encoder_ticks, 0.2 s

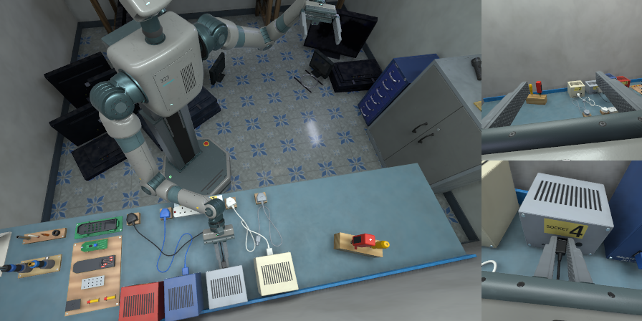R joints 14 13 -15 100 -28 -76 -126, 682 -366 57, 65 -51 -56, -61 -79 0, 19. L joints 0 55 56 112 -55 80 -24, 436 488 549, 63 -77 -7, -76 -64 11, 128. Torso joints 823. Base. Camera 718 -341 1150, -26 33 -91, 75 66 3
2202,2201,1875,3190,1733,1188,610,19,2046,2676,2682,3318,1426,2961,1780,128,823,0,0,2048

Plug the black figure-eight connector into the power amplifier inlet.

2205,2205,1877,3181,1732,1202,614,0,2046,2677,2681,3318,1426,2960,1780,128,823,0,0,2048
